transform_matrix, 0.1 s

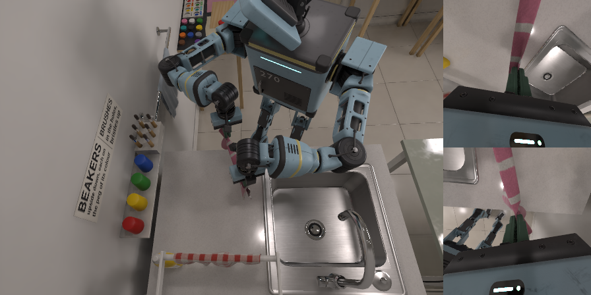R 413 -67 1098, 16 5 -99, 77 -63 10, 3. L 548 107 1103, 10 1 -99, -78 62 -7, 2. Base. Camera 785 275 1975, -31 -33 -89, -56 82 -11
right matrix: 0.615 0.772 0.161 0.413 0.777 -0.628 0.047 -0.067 0.138 0.096 -0.986 1.098; gripper: 0.003
left matrix: -0.617 -0.780 0.102 0.548 -0.783 0.621 0.010 0.107 -0.071 -0.074 -0.995 1.103; gripper: 0.002
base: 0.000 0.000 0.000

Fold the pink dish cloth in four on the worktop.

right matrix: 0.615 0.772 0.160 0.413 0.776 -0.629 0.046 -0.067 0.136 0.096 -0.986 1.098
left matrix: -0.618 -0.779 0.105 0.548 -0.783 0.622 0.010 0.107 -0.073 -0.076 -0.994 1.104; gripper: 0.003
base: 0.013 0.006 -0.085
